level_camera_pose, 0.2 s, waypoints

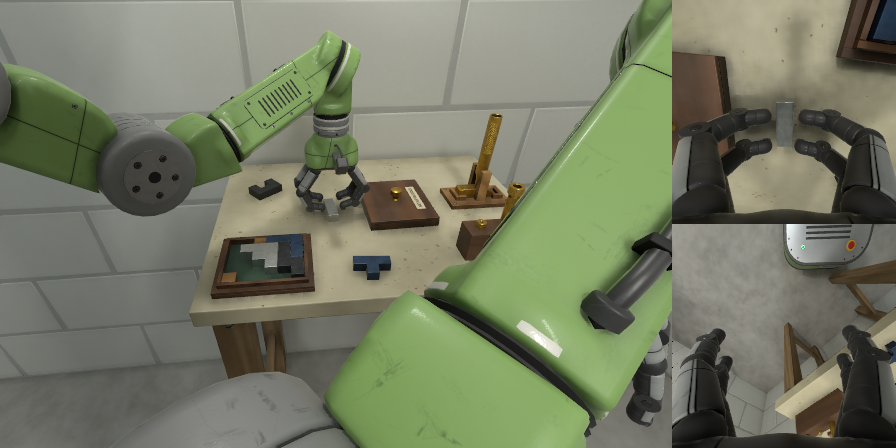R 195 276 203, 0 100 0, -76 0 65, 126, tips 18 -74 147, 18 74 147, -18 74 147, -18 -74 147. L -8 367 574, 0 100 0, -98 0 -19, 26, tips 18 22 130, 18 -20 129, -18 -20 129, -18 20 129. Base. Camera 383, 0 58 81, 100 0 0
R549569301500600500424500565126t500500500i500500500m500500500r500500500 L498592394500600500402500481026t500500500i500500500m500500500r500500500 B500500500

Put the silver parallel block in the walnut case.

L498593394500600500402500481023t500499501i500501501m500501501r500499501
